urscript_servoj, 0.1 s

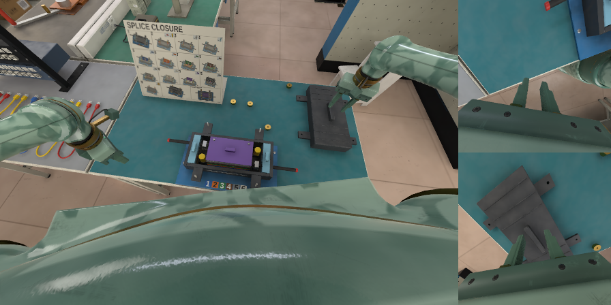R joints 74 65 -88 77 111 -86 -109, 471 -480 132, 0 1 -100, 56 83 1, 39. L joints 48 74 -66 127 98 -96 31, 331 329 147, 1 -1 -100, -77 -64 0, 24. Torso joints 402. Base. Camera 104 -6 615, 40 -4 -92, -10 -99 0
servoj([1.2979, 1.1369, -1.5344, 1.3409, 1.9358, -1.4950, -1.9055]) # right
rq_move(164) # right
servoj([0.8463, 1.2969, -1.1483, 2.2097, 1.7038, -1.6768, 0.5344]) # left
rq_move(199) # left
set_torso([0.402])
set_base([0.000, 0.000, 0.0000])

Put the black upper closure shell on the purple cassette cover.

servoj([1.2655, 1.0567, -1.4904, 1.1483, 1.9384, -1.4904, -2.2684]) # right
servoj([0.8461, 1.2970, -1.1482, 2.2091, 1.7042, -1.6762, 0.5333]) # left
